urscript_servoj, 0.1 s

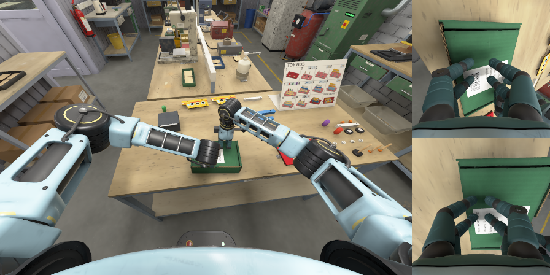R joints 60 20 -69 75 -120 91 50, 525 -87 938, 1 0 -100, -100 1 -1, 12, tips 19 -14 131, 19 14 131, -19 14 131, -19 -14 131. L joints 85 14 -112 105 -131 73 104, 453 -7 945, 47 0 -88, 88 -1 47, 24, tips 19 20 131, 19 -20 131, -19 -21 132, -19 19 131. Torso joints 801. Base. Head 0 52. Camera 127 -1 1494, 62 0 -79, 0 -100 0
servoj([1.0431, 0.3438, -1.1956, 1.3131, -2.0997, 1.5923, 0.8724]) # right
rq_move(228) # right
set_thumb([0.019, -0.014, 0.131]) # right
set_index([0.019, 0.014, 0.131]) # right
set_middle([-0.019, 0.014, 0.131]) # right
set_ring([-0.019, -0.014, 0.131]) # right
servoj([1.4871, 0.2439, -1.9598, 1.8341, -2.2806, 1.2760, 1.8072]) # left
rq_move(201) # left
set_thumb([0.019, 0.020, 0.131]) # left
set_index([0.019, -0.020, 0.131]) # left
set_middle([-0.019, -0.021, 0.132]) # left
set_ring([-0.019, 0.019, 0.131]) # left
set_torso([0.801])
set_base([0.000, 0.000, 0.0000])
set_head([-0.0021, 0.9018])

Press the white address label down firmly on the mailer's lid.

servoj([1.0554, 0.3431, -1.1906, 1.3175, -2.0878, 1.6164, 0.8749]) # right
rq_move(226) # right
set_thumb([0.019, -0.014, 0.132]) # right
set_index([0.019, 0.014, 0.130]) # right
set_middle([-0.019, 0.014, 0.132]) # right
set_ring([-0.019, -0.024, 0.134]) # right
servoj([1.5275, 0.2455, -1.9590, 1.9017, -2.2512, 1.3095, 1.8463]) # left
rq_move(202) # left
set_index([0.019, -0.019, 0.131]) # left
set_middle([-0.019, -0.021, 0.131]) # left
set_torso([0.800])
set_base([0.000, 0.000, 0.0005])
set_head([-0.0032, 0.9018])
